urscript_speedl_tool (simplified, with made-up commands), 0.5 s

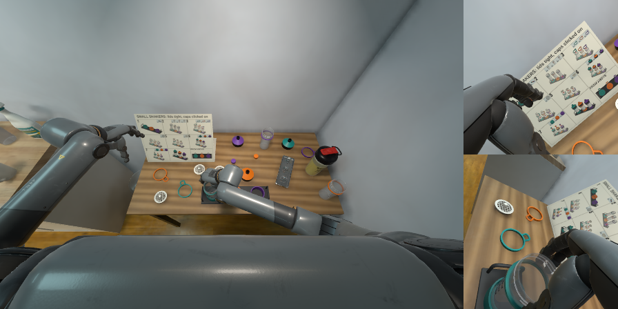R -98 712 270, 0 100 0, -86 0 50, 59, tips 17 7 124, 27 84 125, 6 81 125, -13 42 57. L -390 501 350, 0 100 -1, -9 -1 -100, 96, tips 17 13 122, 29 -106 123, 6 -107 125, -18 -107 121. Base. Head 0 58. Camera 1655, 0 85 53, 100 0 0

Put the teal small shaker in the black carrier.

right: speedl(in_tool([0.000, 0.000, 0.000, 0.00, 0.00, 0.00]), a=5)
right: rq_move(92)
right: set_thumb([-0.002, -0.031, 0.001])
right: set_index([0.000, 0.013, 0.001])
right: set_middle([0.000, 0.022, 0.004])
right: set_ring([0.000, 0.000, -0.001])
left: speedl(in_tool([0.000, 0.000, 0.000, 0.00, 0.00, 0.00]), a=5)
left: rq_move(0)
left: set_thumb([0.000, 0.000, 0.000])
left: set_index([0.000, 0.000, 0.000])
left: set_middle([0.000, 0.000, 0.000])
left: set_ring([0.000, 0.000, 0.000])
set_base([0.000, 0.000, 0.000])
set_head([0.00, 0.00])
